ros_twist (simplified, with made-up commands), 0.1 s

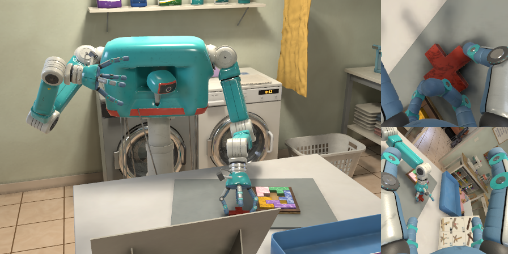R 428 -92 443, -7 98 -19, 99 8 8, 126, tips 0 -73 123, 72 0 123, 0 72 123, -72 0 123. L 545 276 24, 58 -4 -81, -8 -100 -1, 67, tips 0 39 123, 97 0 107, 0 -41 123, 17 0 79. Camera 1769 74 765, -94 3 -34, 4 100 -1

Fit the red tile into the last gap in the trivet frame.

right_twist: {linear: {x: 0.000, y: 0.000, z: 0.000}, angular: {x: 0.00, y: 0.00, z: 0.00}}
right_gripper: {position: 0.126}
right_thumb: {thumb_x: 0.000, thumb_y: 0.000, thumb_z: 0.000}
right_index: {index_x: 0.000, index_y: 0.000, index_z: 0.000}
right_middle: {middle_x: 0.000, middle_y: 0.000, middle_z: 0.000}
right_ring: {ring_x: 0.000, ring_y: 0.000, ring_z: 0.000}
left_twist: {linear: {x: -0.018, y: 0.032, z: 0.081}, angular: {x: 0.00, y: 0.00, z: 0.00}}
left_gripper: {position: 0.052}
left_thumb: {thumb_x: 0.000, thumb_y: 0.000, thumb_z: 0.000}
left_index: {index_x: 0.000, index_y: 0.000, index_z: 0.000}
left_middle: {middle_x: 0.000, middle_y: 0.000, middle_z: 0.000}
left_ring: {ring_x: 0.000, ring_y: 0.000, ring_z: 0.000}
